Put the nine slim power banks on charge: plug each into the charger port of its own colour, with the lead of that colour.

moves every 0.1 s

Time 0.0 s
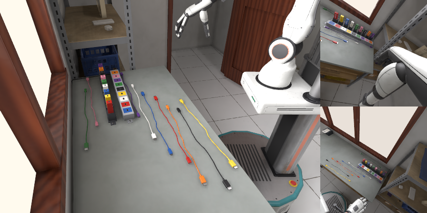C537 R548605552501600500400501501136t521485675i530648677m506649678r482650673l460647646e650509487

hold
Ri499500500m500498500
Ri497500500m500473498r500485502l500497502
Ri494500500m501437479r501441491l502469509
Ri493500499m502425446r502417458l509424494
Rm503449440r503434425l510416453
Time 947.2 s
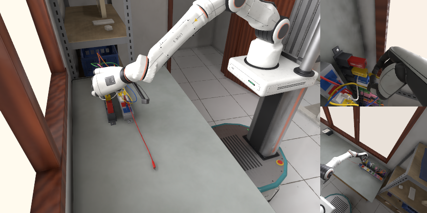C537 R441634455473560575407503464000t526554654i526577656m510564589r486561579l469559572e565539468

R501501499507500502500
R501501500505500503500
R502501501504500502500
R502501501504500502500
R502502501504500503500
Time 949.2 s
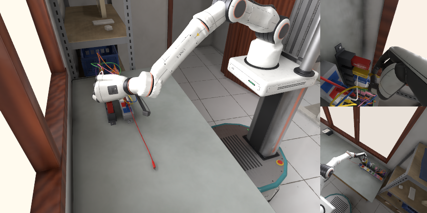C537 R441635454469544584406500465000t524554654i527578657m510564589r485561579l468559572e565547463

R503508503
R503508503
R503509503
hold
hold
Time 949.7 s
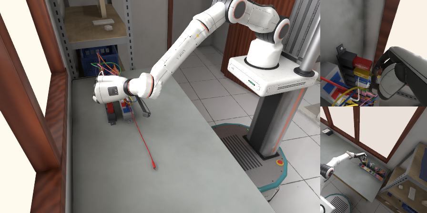C537 R441636454469544584406500465000t521555654i527578657m510564589r485561579l468559572e564548462

R503505504
hold
hold
hold
R503504505
R503504506
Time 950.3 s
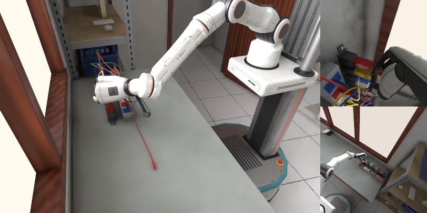C537 R441636454469544584406500465000t521555654i527578657m510564589r485561579l468559572e564547463

R503504507
hold
hold
hold
R502504505496500502500
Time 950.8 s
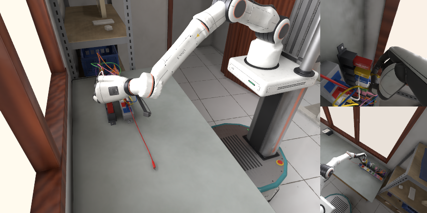C537 R441636454469544584406500465000t522555654i527578657m510564589r485561579l468559572e565547463

R502504505491500505500
R502504505489499506500
R502505504490499506500
R502505504494500503500
hold
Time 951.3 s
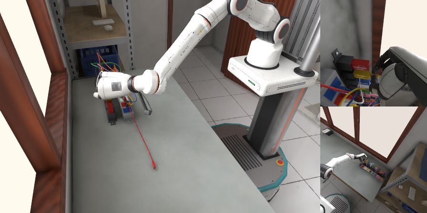C537 R441636454463554576407485466000t521555654i527578657m510564589r485561579l468559572e566541465

hold
R502506503499500501500
R502507504
R502507504499501501500
R502508504498501501500
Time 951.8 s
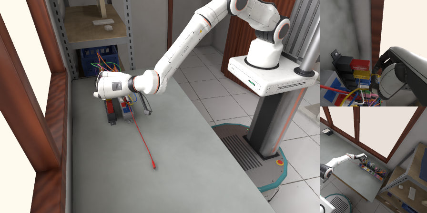C537 R441636454462554575408483466000t521555654i527578657m510564589r485561579l468559572e566541465

R502509504498500501500
R503509505498500501500
R503509504
hold
hold
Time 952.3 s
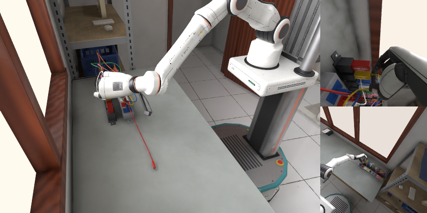C537 R441637454461555574408480467000t521555654i527578657m510564589r485561579l468559572e566541466

hold
hold
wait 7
R502507504500500500500
hold
hold
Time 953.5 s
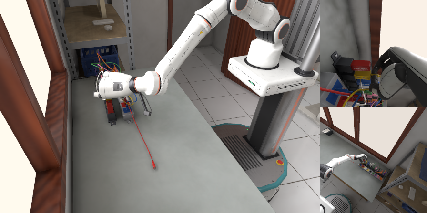C537 R441637454461555574408479467000t521555653i527578657m510564589r485561579l468559572e566541465

hold
hold
hold
hold
hold
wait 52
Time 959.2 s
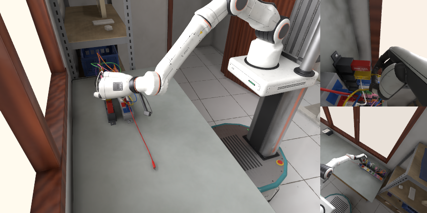C537 R441637454461555574408479467000t521555653i527578657m510564589r485561579l468559572e566541465

R502504503t507523487
R501501502t506516492i503483489m499499504r500499502l501499502
R501500501t504503498i500497496m499497510r501497509l502497508
R501498501t504495501i499506499m500499510r501495510l501498508
R501498500t503493501i499507500m500500507r500498510l501499505
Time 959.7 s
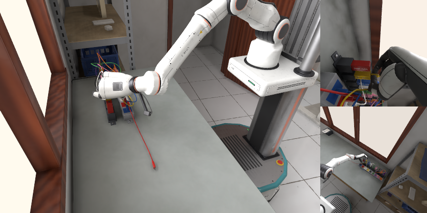C537 R441637454461555574408480467000t524553654i526582656m509561599r486557589l469556580e566541465

R501497499t502493502i499506501m500500503r500500506l500500502
R502498497499500500500t501495501i499502500m500500503r500500503l500500502
R503499496m500500503r500500502l500500502
R503498496i500499500m500500503l501500502
R504495494t501496501i500502500m500500503l501500502
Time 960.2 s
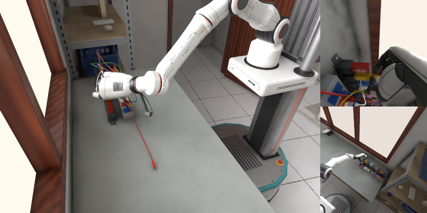C537 R442637452461556573408480467005t524547655i525585657m509561603r486557594l469556583e567541465

R508485487l501499502
R513475478499499499500t500499500
R518469471495499498500t499501499
R519469471493499497500
R512481483495500497500
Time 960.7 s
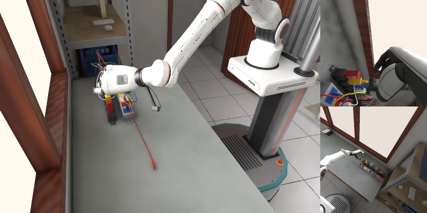C537 R450623438461562569408480466008t524545654i525588657m509561605r486557594l470555585e574533463

R504493496498500499500t500501500
R500500502
hold
R502498499498500499500
R510491488493499498500
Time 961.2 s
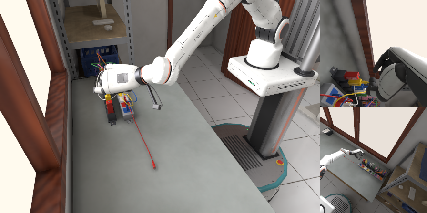C537 R451623437462564567408480467007t525546654i525588657m509561605r486557594l470555585e575531463

R518483476486498497500
R521481473483496497500
R519485476483496498500
R518488478483496499500
R517490478482495499500
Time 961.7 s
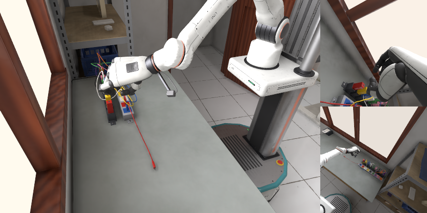C537 R460617422461580544409474467007t525546654i525588657m509561605r486557594l470555585e584519467

R516495482482494499500
R515501484482494499500
R515507486482495498500
R515510487483495496500
R514513489484495495500
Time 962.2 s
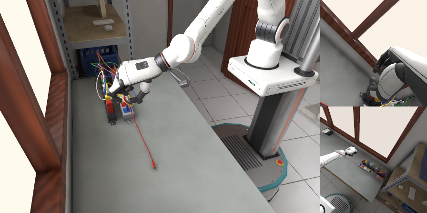C537 R469619410461592509412466468007t525546654i525588657m509561605r486557594l470555585e588512473

R513514490484495495500
R512516491485496494500
R512515492487496493500
R511513492489497493500
R510512493490498493500
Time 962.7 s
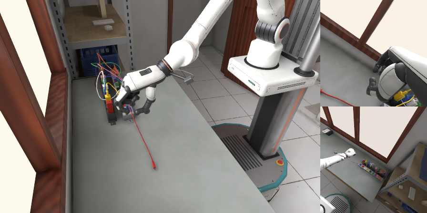C537 R475627403470595487410468470007t525546654i525588657m509561605r486557594l470555585e587512475

R510512493491498493500
R510511493492498494500
R509510493493499494500
R509510493493499494500
R509510492493499494500
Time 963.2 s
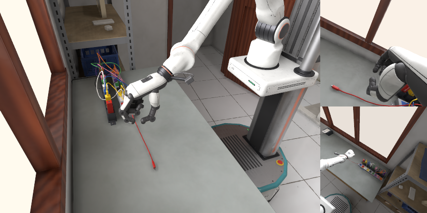C537 R481634398483594471407475472007t525546654i525588657m509561605r486557594l470555585e585514475

R509511492494500495500
R509510492495500495500
R509510492495499495500
R508512492495499494500
R508514492495499494500
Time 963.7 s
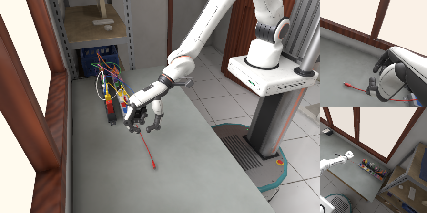C537 R486641392493593463405482473007t525546654i525588657m509561605r486557594l470555585e582517473

R508514492495500494500
R509516491495500493500
R508516491496500493500
R508517492497499493500
R507516491497499493500
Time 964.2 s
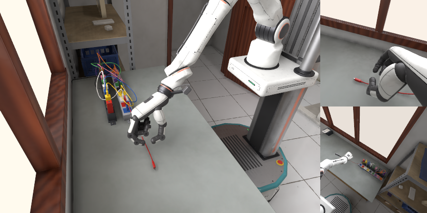C537 R491650386506590457404493473007t525546654i525588657m509561605r486557594l470555585e578523470

R507516492498500493500
R506513494498500494500
R504509496498500496500
R502504498499500498500
R501500500
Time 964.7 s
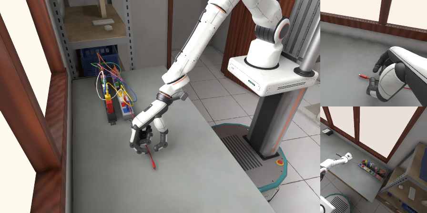C537 R493656383513588455404500473007t525546654i525588657m509561605r486557594l470555585e575527467

hold
hold
hold
hold
R503502493
R505505486
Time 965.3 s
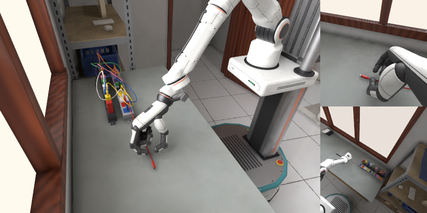C537 R494657381513588455404500473007t525546654i525588657m509561605r486557594l470555585e575528467

R507510481500499500500
R506513481
R504512488
R502509496
R500503500
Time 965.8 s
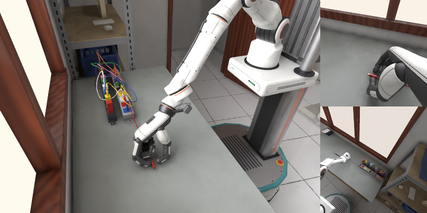C537 R496663374513588455404500472007t525546654i525588657m509561605r486557594l470555585e574533462

hold
R500498501500500500500
hold
hold
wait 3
R500500501
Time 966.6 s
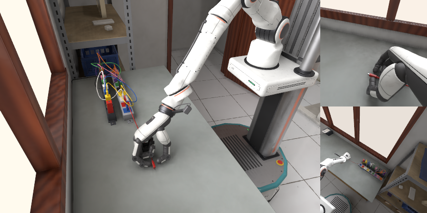C537 R496663374513588455404500472007t525546654i525588657m509561605r486557594l470555585e574534461

R500501501
R501501501
R501501501
R501501501
R500501501
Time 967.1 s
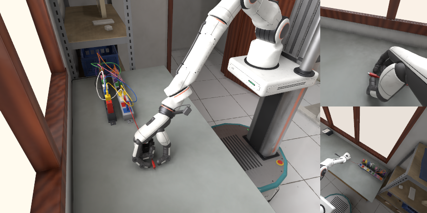C537 R496665374513588455404500472007t525546654i525587657m509561605r486557594l470555585e573535461

R500501501
R501502501
R501499501
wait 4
Ri499500500
hold
hold
R501498501t500501500i500499500
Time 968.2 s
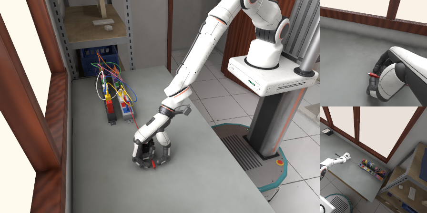C537 R496665374513588455404500472007t525546654i525587656m509561605r486557594l470555585e573535461

Rt500504500i501495500
hold
Rt500504500i501495500
Rt500503500i500495500
Ri500495500
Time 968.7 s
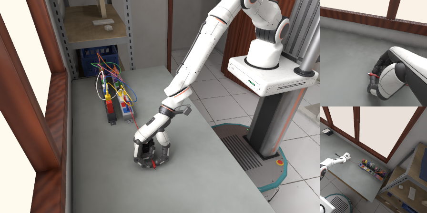C537 R496664374513588455404500472000t525551654i526581657m509561605r486557594l470555585e573535461

Rt499503500i500495500
Rt500499500i500499500
Rt500501499i500498498m500501499r500500499l500500499
Rt501503498i501496497m500500496r500500496l500500496
Rt501505497i501495497m500500495l501500496
